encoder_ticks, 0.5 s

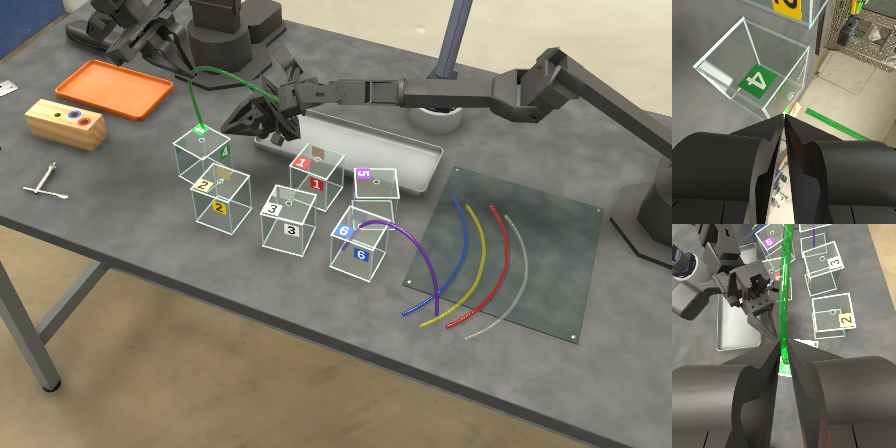R joints 12 0 98 35 88 97, 369 -286 220, -19 55 -81, 98 7 -18, 4. L joints 72 61 38 -33 18 -33, 328 -254 97, 43 -81 -39, 49 -15 86, 1. Camera 1035 320 826, -61 -31 -73, -49 87 3
2180,2046,3167,2451,3046,3156,4,2869,2739,2480,1669,2248,1676,1

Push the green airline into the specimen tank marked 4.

2187,2051,3170,2429,3030,3152,2,2866,2750,2482,1648,2221,1697,1
